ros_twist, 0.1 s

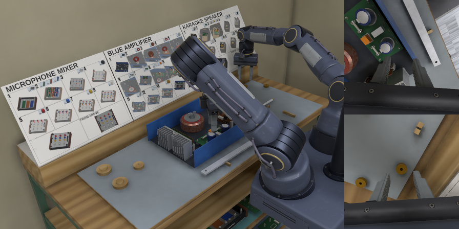R 655 -413 912, 0 0 -100, 87 49 0, 42. L 404 100 988, 0 1 -100, -80 60 0, 40. Base. Camera -377 949 1730, 65 -55 -51, -67 -74 -6

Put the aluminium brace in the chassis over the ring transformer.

right_twist: {linear: {x: 0.000, y: 0.000, z: 0.000}, angular: {x: 0.00, y: 0.00, z: 0.00}}
right_gripper: {position: 0.042}
left_twist: {linear: {x: -0.155, y: -0.107, z: -0.086}, angular: {x: 0.02, y: -0.03, z: 1.23}}
left_gripper: {position: 0.040}
cmd_vel: {linear: {x: 0.000, y: 0.000}, angular: {z: 0.00}}
